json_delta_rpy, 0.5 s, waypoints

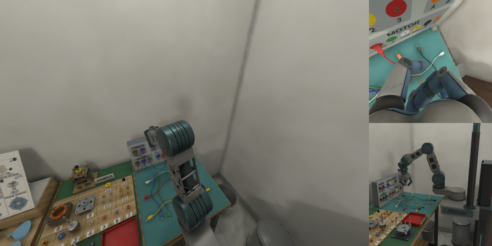R 593 -90 150, 15 -46 -88, -95 -32 1, 21, tips 0 -22 158, -23 0 94, 0 18 157, 17 0 122. Base. Camera 22 126 761, 79 -35 -51, -41 -91 0

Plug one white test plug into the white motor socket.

{"arm": {"position": {"x": -11.1, "y": -114.1, "z": -76.9}, "rotation": {"roll": -14.6, "pitch": -5.1, "yaw": -16.9}, "thumb": {"thumb_x": 0.0, "thumb_y": 0.1, "thumb_z": -0.3}, "index": {"index_x": -0.9, "index_y": 0.0, "index_z": 4.7}, "middle": {"middle_x": 0.0, "middle_y": 0.7, "middle_z": 0.3}, "ring": {"ring_x": 7.0, "ring_y": 0.0, "ring_z": -13.8}}, "base": {"forward": 0.2, "left": 0.0, "turn_left": 0.0}}
